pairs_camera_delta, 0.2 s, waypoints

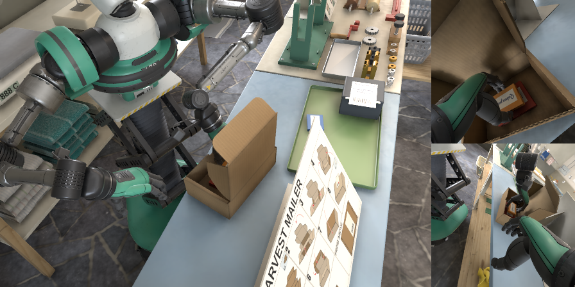R -180 134 806, 8 68 73, 74 -53 41, 70, tips 15 4 124, 21 90 125, 4 89 125, -13 90 122, -28 92 108. L 42 69 949, 8 68 73, -82 -37 43, 50, tips 15 -13 124, 24 -77 125, 6 -78 125, -10 -42 56, -22 -42 51. Base. Camera 784, -9 -68 -73

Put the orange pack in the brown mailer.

R: position x=+0 y=+0 z=+0 grip=+1 thumb thumb_x=+0 thumb_y=+0 thumb_z=+0 middle middle_x=+0 middle_y=+0 middle_z=+0 ring ring_x=+0 ring_y=+0 ring_z=+0 little little_x=+0 little_y=+0 little_z=+0 | L: position x=+1 y=+9 z=+9 rotation rx=-0.2 ry=+0.0 rz=+0.0 grip=-15 thumb thumb_x=+1 thumb_y=-18 thumb_z=-2 index index_x=-1 index_y=+9 index_z=-1 middle middle_x=+0 middle_y=+8 middle_z=-1 ring ring_x=+0 ring_y=+0 ring_z=+1 little little_x=+1 little_y=+0 little_z=+1 | base forward=+0 left=+0 turn_left=+0.0
